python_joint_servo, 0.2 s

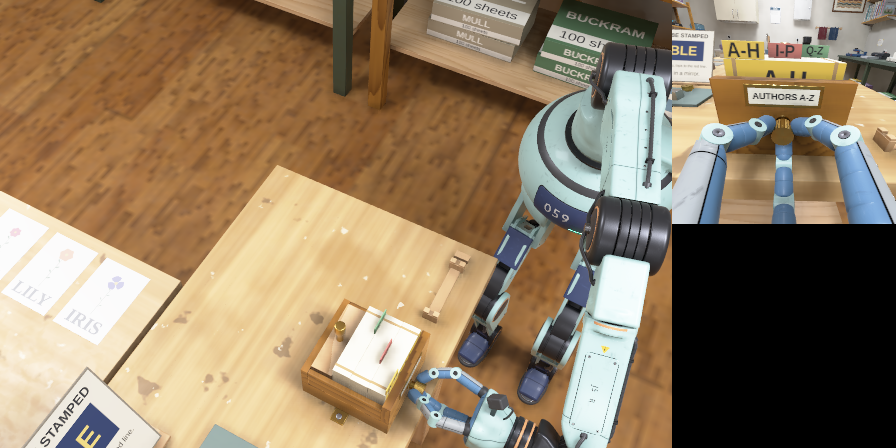R joints -20 71 60 -82 100 -103, 601 -25 48, 13 -99 -1, -88 -11 -47, 15, tips 0 -18 146, 13 9 145, -11 6 146. Torso joints 277. Base. Camera 1055 137 1143, -47 -34 -81, -58 81 0
arm.servo_j([-0.349, 1.239, 1.039, -1.433, 1.744, -1.801])
arm.gripper.move(0.015)
arm.move_thumb(0.000, -0.018, 0.146)
arm.move_index(0.013, 0.009, 0.145)
arm.move_middle(-0.011, 0.006, 0.146)
torso.move(0.277)
base.move(0.000, 0.000, 0.000)

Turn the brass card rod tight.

arm.servo_j([-0.350, 1.241, 1.039, -1.436, 1.753, -1.320])
arm.gripper.move(0.000)
arm.move_thumb(0.000, -0.003, 0.139)
arm.move_index(-0.004, -0.002, 0.135)
arm.move_middle(0.007, -0.005, 0.134)
